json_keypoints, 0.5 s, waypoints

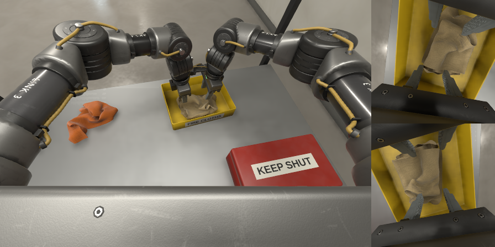R 609 -90 80, 11 12 -99, 95 27 14, 50. L 592 12 78, 16 -4 -99, -95 -27 -14, 49. Base. Head 0 61. Camera 116 0 673, 48 0 -87, 0 -100 0
{"right": {"points": [595.2, -104.9, 198.7, 575.5, -99.8, 75.4, 642.2, -80.9, 85.4]}, "left": {"points": [572.8, 17.5, 196.1, 558.9, 2.9, 72.9, 624.3, 21.5, 82.5]}, "base": [0.0, 0.0, 0.000], "head": [0.001, 1.065]}

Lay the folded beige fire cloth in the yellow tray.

{"right": {"points": [607.5, -104.5, 175.9, 584.7, -95.5, 53.8, 651.2, -91.1, 60.0]}, "left": {"points": [602.2, 17.3, 174.0, 579.5, 4.8, 51.9, 647.6, 9.5, 58.0]}, "base": [0.1, 0.0, 0.000]}
